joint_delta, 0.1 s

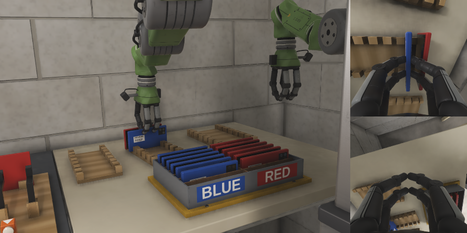R joints 19 -20 93 38 124 143 -63, 472 -334 171, 0 0 -100, -98 22 0, 0, tips 18 -9 144, 18 5 145, -18 7 145, -18 -7 144. L joints -13 47 17 25 29 -100 -130, 688 63 77, 11 1 -99, 99 10 11, 4, tips 18 9 146, 18 -11 146, -18 -11 146, -18 10 146. Torso joints 790. Base. Camera -270 391 317, 89 -40 -20, -42 -91 -4

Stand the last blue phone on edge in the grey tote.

R500499500501500500500500t500502499i500496498m500496498r500504498 L500485537507517463516496t500479488i500532481m500532481r500470482 B500500500
